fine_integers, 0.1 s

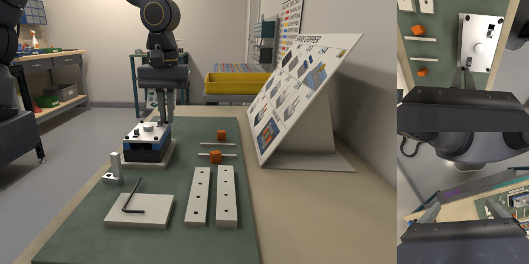R 274 -121 320, 0 0 -100, 0 100 0, 110. L 439 322 83, 0 0 -100, -98 -21 0, 7. Base. Camera 693 -208 266, -29 89 -36, 95 31 -1
27390,-12092,32014,1,-31393,10,11000,43945,32169,8280,-24420,19739,44,721,0,0,0

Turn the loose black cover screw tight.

27361,-12095,32022,0,-31407,20,11000,44348,32138,8301,-18259,25550,41,16,-21,15,1
